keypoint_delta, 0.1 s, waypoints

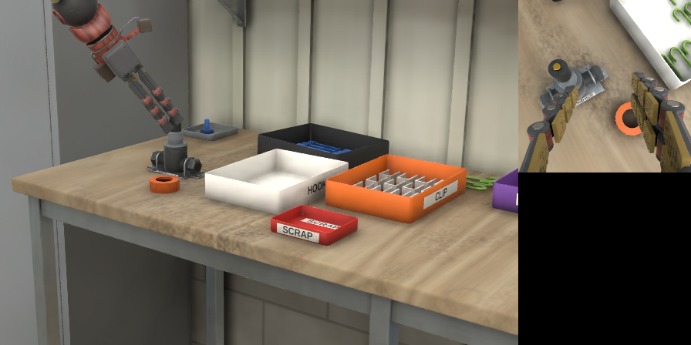R -187 367 1677, 54 81 24, 43 -1 -90, 63. Camera 505, 0 28 96, 100 -1 0

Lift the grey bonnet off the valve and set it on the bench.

R476508529535462518534463528
